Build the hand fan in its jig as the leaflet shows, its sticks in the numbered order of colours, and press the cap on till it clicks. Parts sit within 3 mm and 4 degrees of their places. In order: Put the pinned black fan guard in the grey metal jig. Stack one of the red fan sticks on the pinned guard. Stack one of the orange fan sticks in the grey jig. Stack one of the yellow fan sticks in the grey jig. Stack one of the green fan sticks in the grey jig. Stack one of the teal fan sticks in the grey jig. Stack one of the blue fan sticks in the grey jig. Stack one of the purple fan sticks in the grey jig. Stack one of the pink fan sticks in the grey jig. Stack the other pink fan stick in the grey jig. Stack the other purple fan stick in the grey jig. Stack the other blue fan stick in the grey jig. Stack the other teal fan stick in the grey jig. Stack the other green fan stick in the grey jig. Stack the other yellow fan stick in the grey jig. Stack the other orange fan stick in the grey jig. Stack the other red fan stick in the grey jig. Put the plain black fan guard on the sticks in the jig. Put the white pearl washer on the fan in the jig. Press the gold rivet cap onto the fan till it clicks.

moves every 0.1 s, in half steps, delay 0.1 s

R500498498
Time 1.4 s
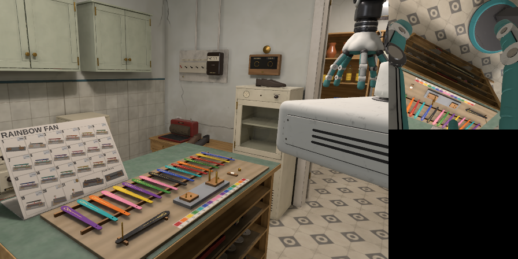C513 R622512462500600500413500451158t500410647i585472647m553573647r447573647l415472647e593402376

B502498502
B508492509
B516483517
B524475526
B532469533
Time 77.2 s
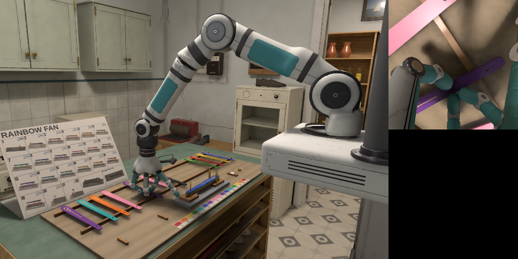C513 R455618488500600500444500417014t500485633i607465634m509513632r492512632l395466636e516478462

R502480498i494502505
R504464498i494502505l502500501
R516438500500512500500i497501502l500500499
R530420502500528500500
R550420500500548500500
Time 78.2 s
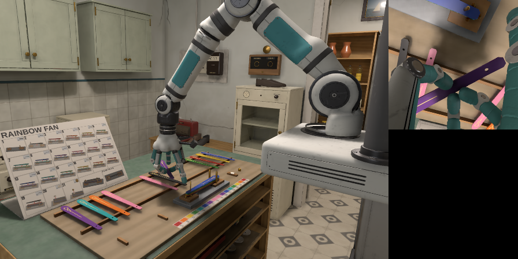C513 R477597488500600500402500478014t500485633i597468641m509513632r492512633l403468642e534454459

R577498499500576500500
R577498499500574500500i498501501
R576498501500572498500
R570498500500568498500
R555500498500552500500
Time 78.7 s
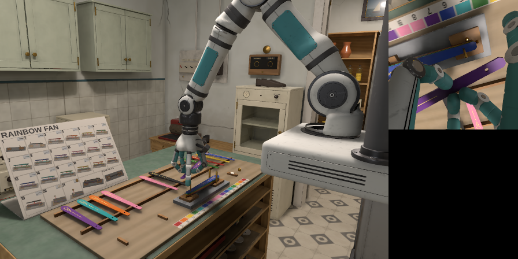C513 R497597487500600500411500545014t500485633i594469643m509513632r492512633l403468642e542448459

R536500500500534500500
R518498500
R506498501500504498500
R502498500
Rr500496498
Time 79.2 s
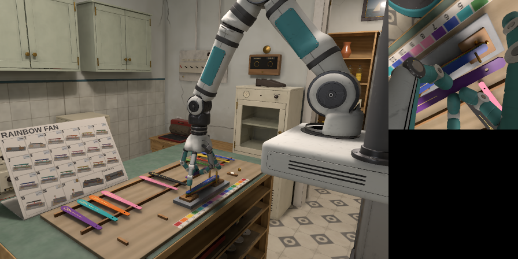C513 R502597487501600500419500559014t500485633i594469643m509513632r492512633l403468642e544446459

hold
R504508500500498498500
R506516501500496496500
R504518502
R504514500
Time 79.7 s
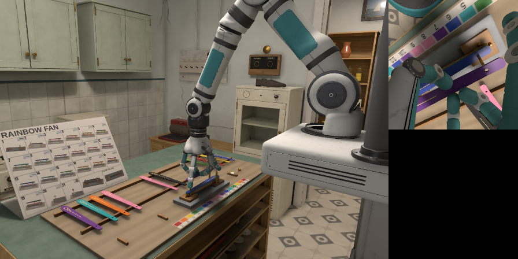C513 R502600487503600501418502557014t500485633i594470643m509513632r492512633l403468642e542448460

R504512500
R502516500
R502526500
R502536500
R502534500
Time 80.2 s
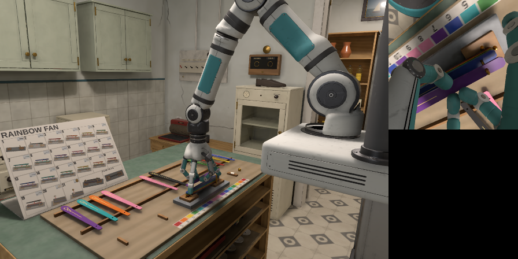C513 R502607487503600501418502557014t500485633i594469643m509513632r492512632l403468642e538452463

R502524500t500504497m500497498r499497499
R504512500
hold
hold
R502498500
Rt500503498m500498499r499498500
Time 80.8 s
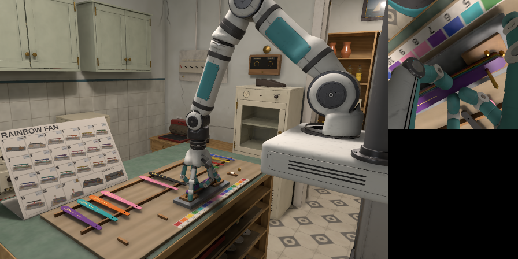C513 R502610487503600501418502557014t500485633i594470643m509513632r492512632l403468642e536455464

Rt500501499m500499500r500499500l499500499
R502500500t500499500m500501500r500501500l499500500
Rm501501500
Rt500499500r499501500
Rt500498500m501502500r499501500l501501501
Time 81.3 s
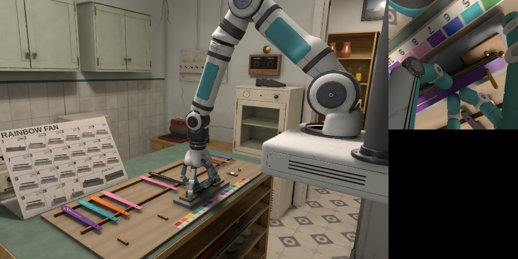C513 R502610487503600501418502557015t500484633i594470643m509513632r492513632l403468642e536455464

R504494500t500496500i502499499m502503500r497503500l500501500
R504480500t500493500i508497495m504506500r495506500l495499496
R502464500500498500500i512496492m504504500r496505500l491498494
R500450500500486500500i513496491l485496488
R498446500500472502500i511497492
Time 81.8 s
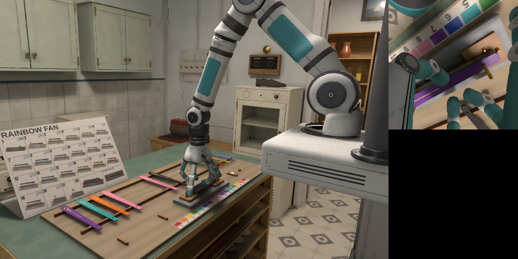C513 R502604487503600501416502554029t500477633i605466636m513518632r487518632l395465636e540450462

R488462503500452502500i507498494l491498492
R477484509498436500500l494498494
R457496523498430500500i502499498l497499497
R444498532500428500500i502499498l497499497
R439500535500428502500i504499496
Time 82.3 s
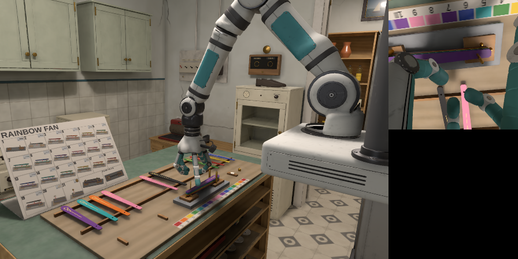C513 R493599492502600501400502500030t500477633i611464631m514519632r487519632l391465633e539451461

R437500537500428502500i502499498
R439506537500428502500
R439518537500428500500l497499497
R439544535500428500500
R442566533498434502500
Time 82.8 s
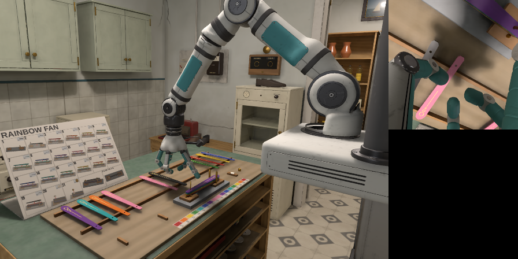C513 R475604501501600501422501437030t500477633i613463629m514519632r487519632l389464631e530462467

R457560525498450502500
R474540517500468502500
R489518507502484502500
hold
hold
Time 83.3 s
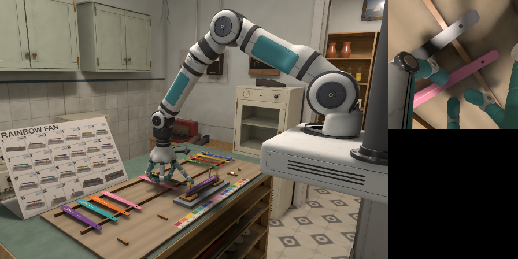C513 R468614505500600500443500418030t500477633i613463629m514519632r487519632l389464631e524473471

R504498500
hold
hold
R504512500t500504500m498498500r502497500l499499498
R506526499t500505500m496495501r503496500
R504524498t500505500m497497501r503496500
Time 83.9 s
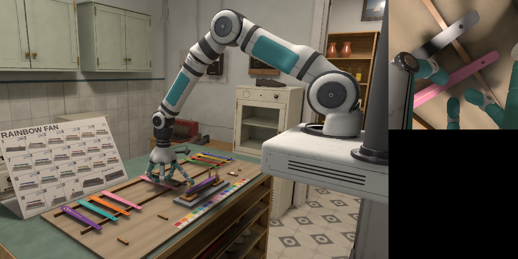C513 R468616505500600500442500418027t500479633i613463629m513518632r487518633l390464631e523475471

R502512500t500505500m497496500r503496500l497499497
Rt500505500m497496500r503496500
Rt500501499i499501501m498498499r501499499
Rt500503497i496502504m498497497r502497497l499500500
Ri493502506r501498498l503501502
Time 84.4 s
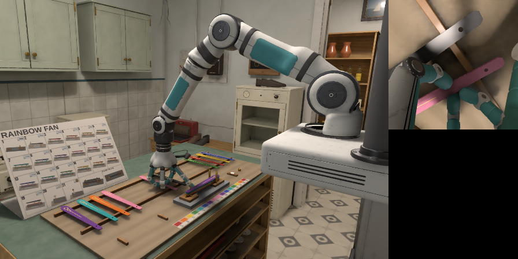C513 R468618505500600500442500418016t500484633i613463629m509513633r491513632l391464632e522476471

Ri494502505m499497499r501497499l505502504
Rt500503499i494502505l506502505
R502496500i494502505l506502505
R502492500i494502505l506502504
R502480500
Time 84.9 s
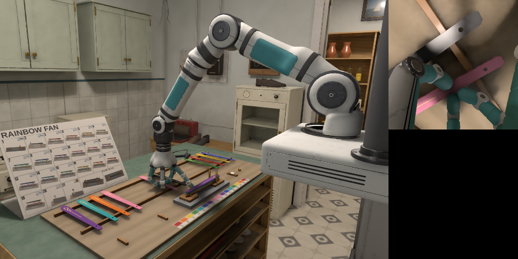C513 R468618505501600500442501418014t500485632i609464632m508512632r491512632l397466638e522475471

R504466500500502502500t500502499i494502505
R513440495500512502500i494502505l502501501
R526420487500526500500i494502504
R541418479500548500500t500503498i497501502m500499499
R554432472500564500500i498501501m500498499
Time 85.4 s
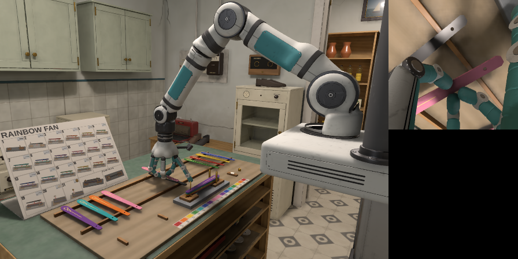C513 R472604503500600500431500427014t500484633i600467639m508512632r491512632l402468640e530462467

R560460469498572500500i497501502m499498499r501497498l501500501
R560484469498574500500t500504497i496501502l503501501
R560496469500574500500i496501502l503501502
R560498469500572500500i496501502l503501502
R562498469498572500500m500498499
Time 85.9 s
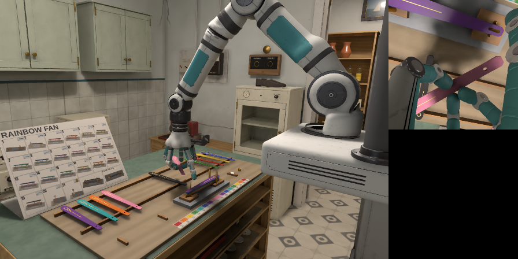C513 R487597495499600501401499487013t500485633i596469642m508512632r491512632l405469642e539451462

R560498469498574498500
R554498472500572498500
R545500479500566500500
R530500487500552500500
R517502496498534500500
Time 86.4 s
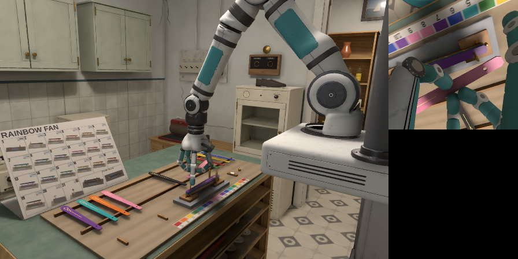C513 R501597488500600500413500549013t500485633i594469642m508512632r491512632l406469643e544446459

R506502499498516500500
R504500500t500503498m500498500
Rt500502499i502500499m501499500l498499499
Ri503499498l497499498
Ri504499498l496499497
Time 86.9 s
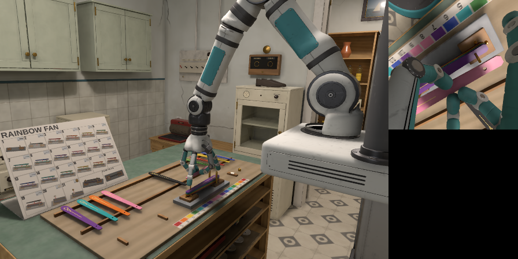C513 R502597487500600500419500559013t500485633i595469642m508511632r491512632l405469643e544446459

R502506502497498496500t500503498
R502516502493498493500
R502518502495498495500
R504514502i501500499l499499499
R504514500500500500500
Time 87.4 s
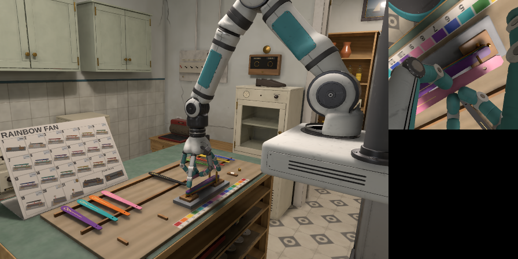C513 R502600488504600496418505557013t500485633i598468640m509511632r491512632l402468640e541450462

R504516500
R502524500
R502534500
R502532500l500501501
R502522500i499500501m500499500r501497498l501502501
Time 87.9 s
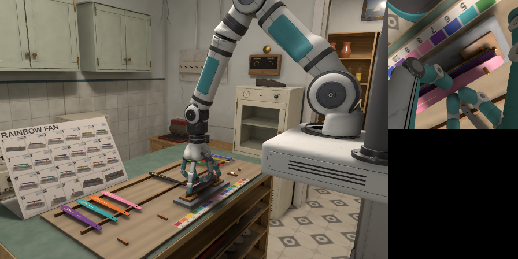C513 R502608487504600496418506558013t500485633i599468639m509511632r491512632l401467639e537454465

R502510500t500504497i497501502l503502502
Ri496501503l504502502
Ri496501502l503502502
Ri497501502
Rt500503498
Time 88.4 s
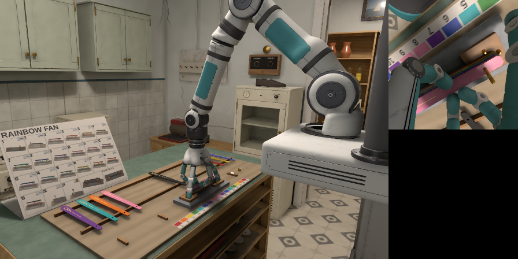C513 R502610487504600496418505558013t500485633i595469642m508512632r491512632l405468642e536455465

Rt500501499i501500500r500499499l499500500
R502500500t500499500i502499499m500501500r500501500l499499499
Rm501501500r499501500
Rt500499500
Rt500498500m501502500r499501500
R504494500t500496500m502503500r498503500
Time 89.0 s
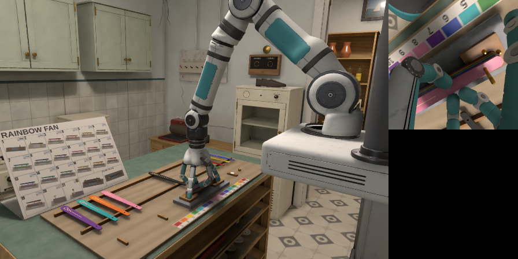C513 R502610487504600496418505557016t500483633i596468642m509513632r491513632l405468641e536455465

R504480500t500493500i506498496m504506500r496506500l494499497
R502464500i511497492l490498494
R498452500500498500500t500497500i511497492l490498494
R490448497500490500500i510497492r499502501l490498492
R467464488500472500500i507498494l489498491
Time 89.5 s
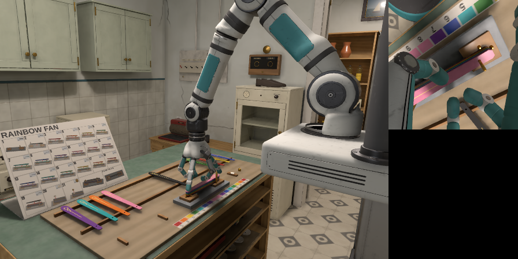C513 R501601487504600497417505555029t500477633i608465634m513518632r487518632l394465635e541450461

R440486479500456500500i505498496l493498494
R422498475502442502500
R415500472502436504500
R413498469500434502500
R413498469500432502500
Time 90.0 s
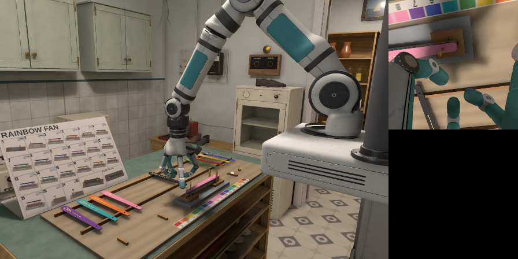C513 R480599480504600499400504505030t500477633i613463629m513518632r487519633l387463629e532454456

R413498469500432504500
R413500469500434504500
R413506471500434504500
R413518471500434504500
R415544472498436504500
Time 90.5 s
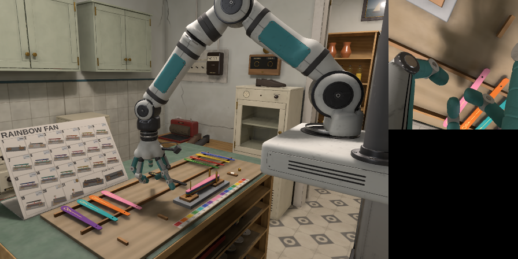C513 R455601472502600501417502445030t500477633i613463629m513518632r487519633l387463629e521464451

R420566474498440504500
R440560481500454502500
R463540486500470502500
R485518492500484504500
hold
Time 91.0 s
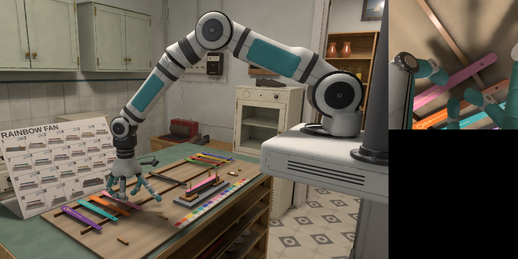C513 R441614467501600500443500418030t500477633i612463629m513518632r487519633l387463629e511479449

hold
hold
R500512500500502500500t500502500m499499500r501498500
R500524498t500505500m497496500r503496500
R502522496t500505500r503496500
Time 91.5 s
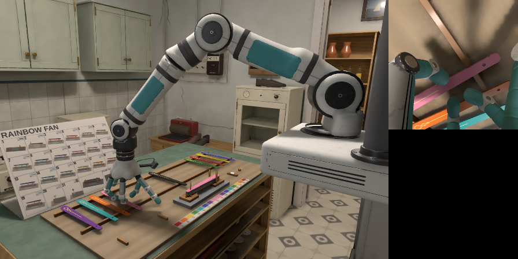C513 R440617467500600500442500418026t500479633i612463629m512517632r488517633l387463629e510481450

R502512498t500505500m497496500r503496500
Rt500505500m497496500r503495500
Rt500500499m500499500r500499500
Rt500502498i499501501m499498499r501498498l503501502
Rt500503497i495502504m499498498r502498497l506502505
Ri494502505r502497498l506502505
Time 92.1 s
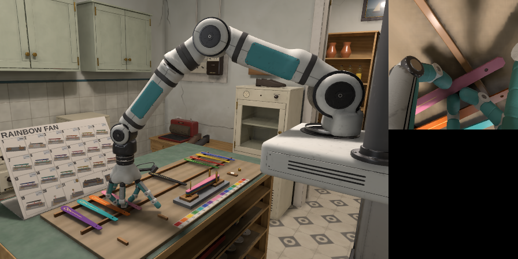C513 R440619467500600500442500418016t500484632i612464630m509513632r491513632l389464630e510483450

Rt500502499i494502505r501498499l506502505
R504494500i494502505l506502505
R504490500i494502505l506502504
R502478500i494502504l506502504
R506464501500502500500i495501503m499498499l506502504
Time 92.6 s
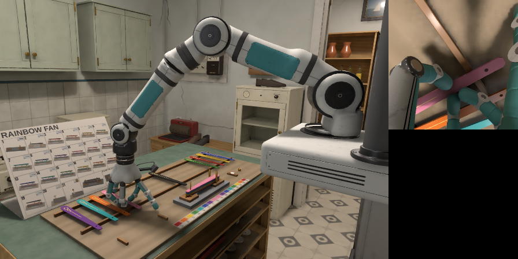C513 R440617467500600500442500418015t500484632i603467638m509513632r491513632l398467638e510481449

R519440506500512500500
R539420513500528500500i496501502l505502503
R568420522500548500500t500503499i496502502l505502503
R591434531500564500500
R601462534498572500500i497501502
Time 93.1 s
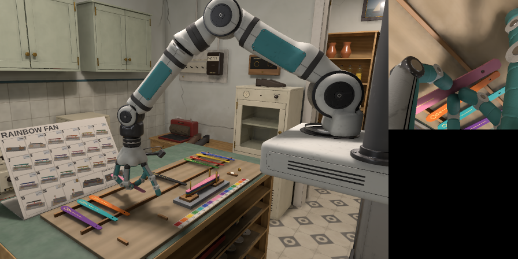C513 R451601470500600500423500437014t500485632i595469642m508512632r492512632l405469642e522463450

R601484534498572498500
R601496534500572498500
R601498534500574498500
R601498532500574500500
R601498532500572500500
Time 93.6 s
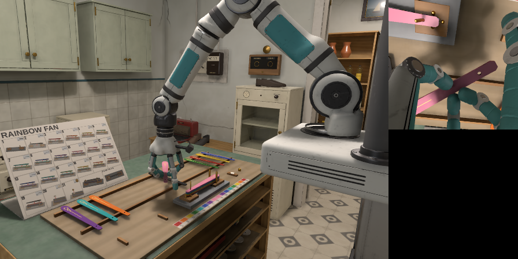C513 R478597479500600500400500501014t500485632i593470643m508512632r492512632l407470643e535452455

R599498532500570498500t500503498r499498500
R593500531500566498500
R572500523500552498500
R546498516500534498500
R523498507500516500500
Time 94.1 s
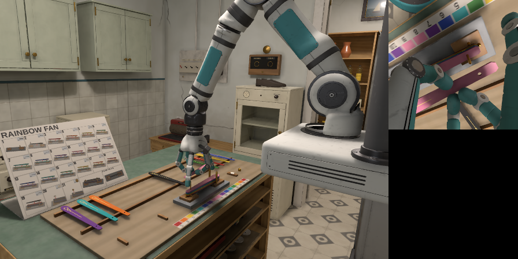C513 R500597487500600500417500555014t500485632i593470643m508513632r491512632l407470643e544447459

hold
hold
hold
R499508494500496496500
R495516489501494492500
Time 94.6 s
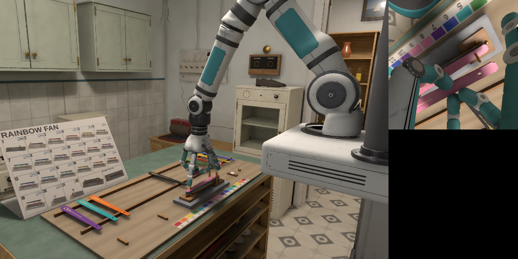C513 R502597487500600500419500559014t500485632i593470643m508513632r491512632l407470643e544447459

R495518491
R500516496
R504514500
R504514500
R502522500
